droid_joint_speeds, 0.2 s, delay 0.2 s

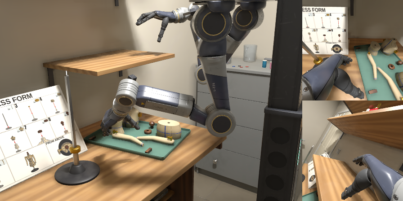R joints 3 37 12 117 57 -94 -19, 484 -97 465, 38 55 -74, 57 49 66, 96, tips 15 -12 123, 21 106 124, 4 106 125, -13 107 122, -28 104 102. L joints 28 -3 2 107 36 -83 -4, 409 231 134, -1 -57 -82, -97 -19 15, 96, tips 15 12 123, 21 -105 124, 4 -106 125, -12 -107 122, -28 -104 102. Torso joints 699. Base. Camera -227 1043 560, 51 -81 -30, -85 -52 -3

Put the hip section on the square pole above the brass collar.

[0.00, 0.00, 0.00, 0.00, 0.00, 0.00, 0.00, 0.00, 0.000, 0.000, 0.000, 0.000, 0.000, 0.000, 0.000, 0.000, 0.000, 0.000, 0.000, 0.000, 0.000, 0.000, 0.000, -0.18, 0.15, -0.16, -0.25, 0.23, -0.10, -0.34, 0.00, 0.000, 0.000, 0.000, 0.000, 0.000, 0.000, 0.000, 0.000, 0.000, 0.000, 0.000, 0.000, 0.000, 0.000, 0.000, 0.000, 0.000, 0.000, 0.00]
